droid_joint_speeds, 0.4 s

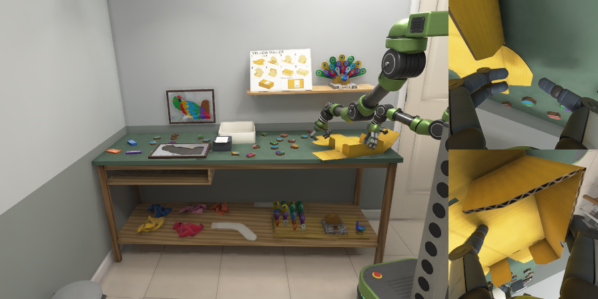R joints -14 17 85 3 -74 -142, 574 -28 40, -21 40 -89, -92 23 31, 120, tips 0 -69 145, 12 68 146, -12 69 147. L joints -6 42 45 -31 -73 -70, 778 179 47, 37 -21 -91, 2 98 -22, 44, tips 0 32 130, 12 -30 130, -12 -30 131. Torso joints 636. Base. Camera -1051 1170 703, 93 -17 -33, -20 -98 -4

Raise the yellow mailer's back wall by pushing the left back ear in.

[0.00, 0.00, 0.00, 0.00, 0.00, 0.00, 0.08, 0.000, 0.000, 0.000, 0.000, 0.000, 0.000, 0.000, -0.002, -0.002, -0.14, -0.01, -0.20, -0.49, 0.12, 0.50, 0.65, 0.000, 0.000, 0.000, 0.000, 0.000, 0.000, 0.000, 0.000, 0.000, 0.000, 0.000, 0.000, 0.000]
